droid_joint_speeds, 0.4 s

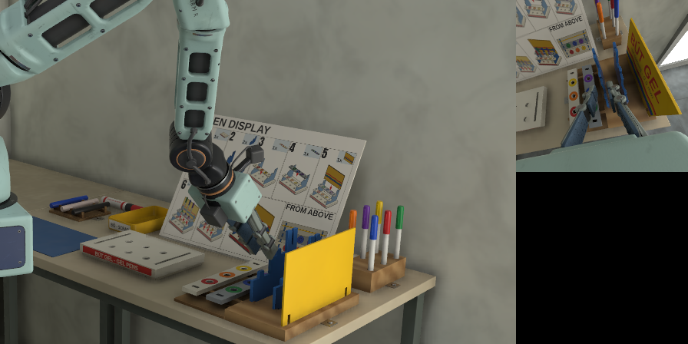R joints 43 51 44 133 10 -29 126, 543 56 102, 63 25 -73, 37 -93 0, 24. Torso joints 417. Base. Camera -196 -1159 567, 50 84 -23, 86 -50 5

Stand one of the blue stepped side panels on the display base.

[-0.08, 0.10, -0.05, -0.09, 0.02, -0.04, -0.02, 0.83, 0.000, 0.000, 0.000, 0.000]
